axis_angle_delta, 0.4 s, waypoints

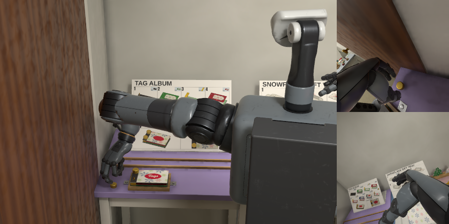R 490 -92 1213, 12 85 -50, 99 -15 -1, 96, tips 17 -13 122, 29 106 123, 6 107 125, -18 107 121. L 373 605 848, 1 -2 -100, 91 -41 1, 40, tips 17 -19 124, 26 -75 125, 6 -75 125, -13 -40 67. Base. Camera -1015 39 1787, 88 23 -42, 25 -97 -1

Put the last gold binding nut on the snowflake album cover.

right position: 0.0 0.0 0.0; rotation: 0.96 -0.06 0.27 0.1
left position: 0.0 0.1 -0.4; rotation: 0.70 -0.69 0.15 0.5; gripper: 4.0; thumb: 0.0 -0.1 0.0; index: 0.0 0.0 0.0; ring: 0.0 0.0 0.0
base: 0.0 0.0 0.0
